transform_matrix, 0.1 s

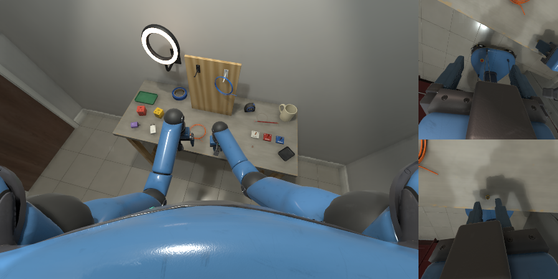R 503 -55 49, 0 0 -100, 0 -100 0, 29. L 469 134 190, 0 0 -100, 0 -100 0, 94. Base. Camera 94 0 938, 47 0 -88, -1 -100 0
right matrix: 1.000 -0.001 -0.001 0.503 -0.001 -1.000 -0.002 -0.055 -0.001 0.002 -1.000 0.049; gripper: 0.029
left matrix: 1.000 0.000 0.000 0.469 0.000 -1.000 0.000 0.134 0.000 0.000 -1.000 0.190; gripper: 0.094
base: 0.000 0.000 0.000

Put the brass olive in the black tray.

right matrix: 1.000 -0.001 0.000 0.504 -0.001 -1.000 -0.002 -0.055 0.000 0.002 -1.000 0.028
left matrix: 1.000 0.000 0.000 0.470 0.000 -1.000 0.000 0.134 0.000 0.000 -1.000 0.190
